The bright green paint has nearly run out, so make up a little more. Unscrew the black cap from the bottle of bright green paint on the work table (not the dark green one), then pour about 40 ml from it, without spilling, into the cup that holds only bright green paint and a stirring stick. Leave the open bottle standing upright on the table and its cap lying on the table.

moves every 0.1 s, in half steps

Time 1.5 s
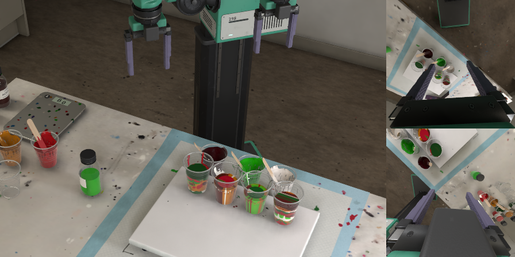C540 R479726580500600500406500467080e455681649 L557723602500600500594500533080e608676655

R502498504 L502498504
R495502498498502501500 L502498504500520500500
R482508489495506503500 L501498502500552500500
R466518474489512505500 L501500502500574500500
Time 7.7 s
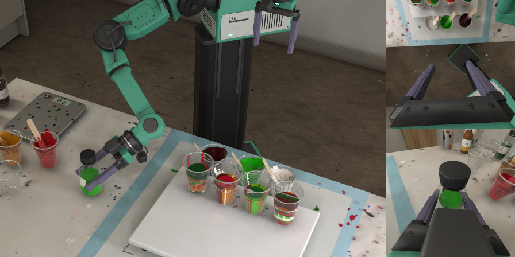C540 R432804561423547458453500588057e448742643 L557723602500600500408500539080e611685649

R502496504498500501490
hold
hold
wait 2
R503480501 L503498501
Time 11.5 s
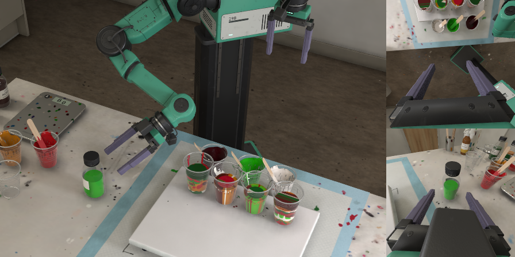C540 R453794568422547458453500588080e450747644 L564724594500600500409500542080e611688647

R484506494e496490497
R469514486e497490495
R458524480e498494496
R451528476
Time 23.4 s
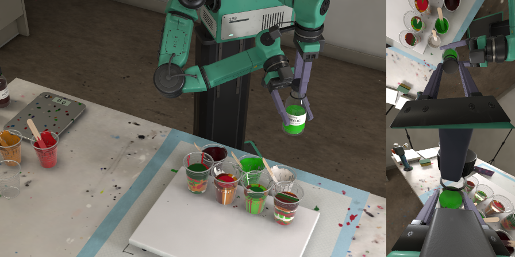C540 R575763576531547417407500464056e490763622 L573738583500600500483499598039e603679651

R481520511500504500500 L500440504
R466536516504508500500 L500432504499498498500
R456550518511512499500 L500434504
R456552518519512498500 L499450503500500500500
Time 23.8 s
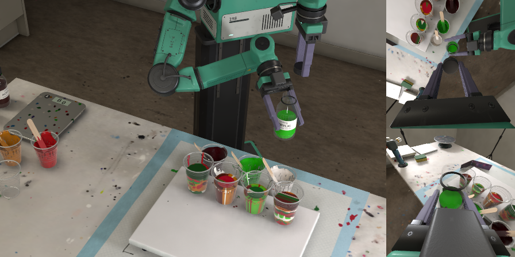C540 R569770579527550418405502470056e484765626 L573724583500600500482500598039e599678652

R463548520527512496500e472502515 L501468502
R468542517533510496500 L501484502
R473538517536508496500
R477534517536506496500
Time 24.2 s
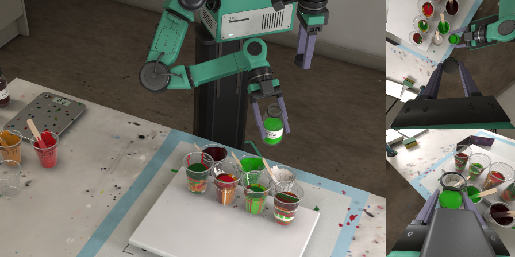C540 R562780582524567429403511478056e479765629 L573720583500600500482500598039e596679651

R480530518536506496500
R479528516536506496500
R479526516536506496500
R480526518536504496500
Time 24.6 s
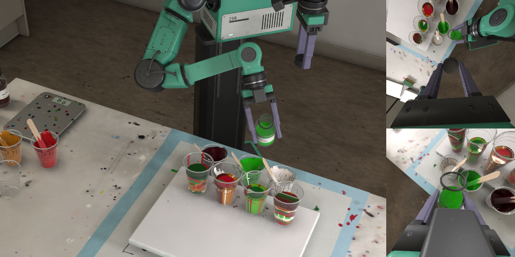C540 R557787585523583449403519486056e477765631 L573720583500600500482500598039e597679651

R482524517536504496500
R483522517533504496500e489494501
R485518516531502496500
R489512514525500497500
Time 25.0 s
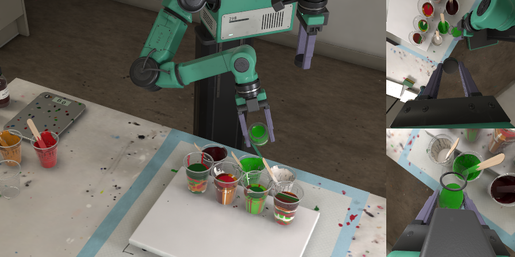C540 R553792589525592470403525494056e474764631 L573720583500600500482500598039e597679651

R493508510516500497500
R496502506
hold
hold
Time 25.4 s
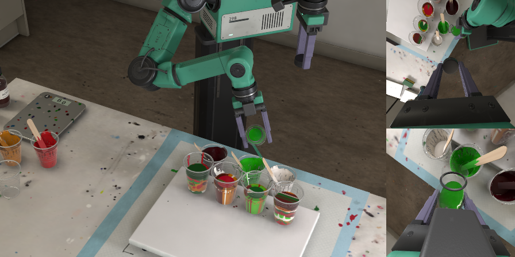C540 R552794590527594477404526496056e473764632 L573720583500600500482500598039e597679651

hold
hold
hold
R503498501
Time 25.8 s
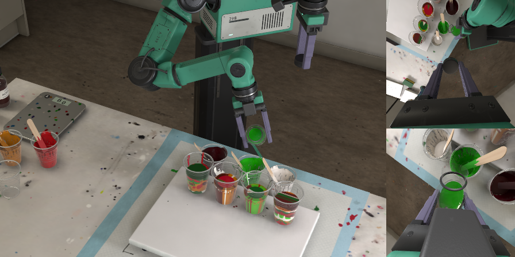C540 R552794590527594477404526496056e473764632 L573720583500600500482500598039e597679651

hold
hold
hold
hold
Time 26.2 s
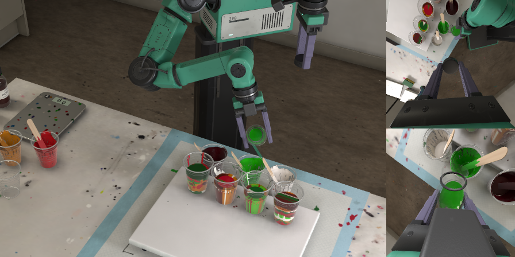C540 R552794589527594477404526496056e474764632 L573720583500600500482500598039e597679651

hold
hold
hold
hold
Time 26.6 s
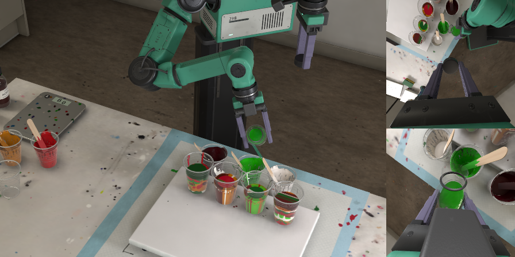C540 R552794589527594477404526496056e474764632 L573720583500600500482500598039e597679651

hold
hold
hold
hold
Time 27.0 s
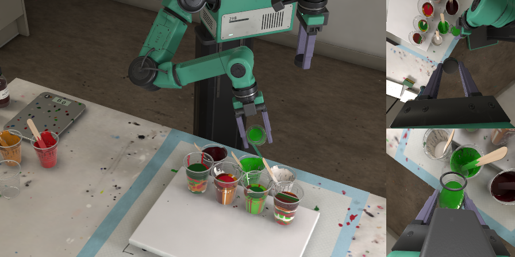C540 R552794589527594477404526496056e474764632 L573720583500600500482500598039e597679651

hold
hold
hold
hold
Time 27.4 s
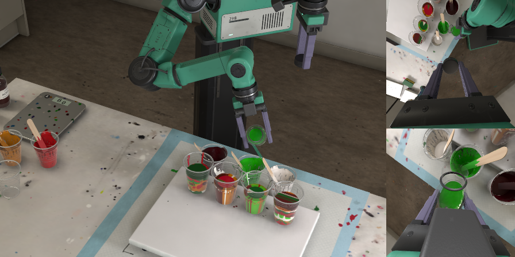C540 R552794589527594477404526496056e474764632 L573720583500600500482500598039e597679651

hold
hold
hold
hold
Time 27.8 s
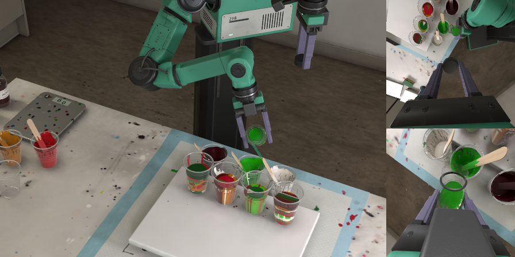C540 R552794589527594477404526496056e474764632 L573720583500600500482500598039e597679651

hold
hold
hold
hold
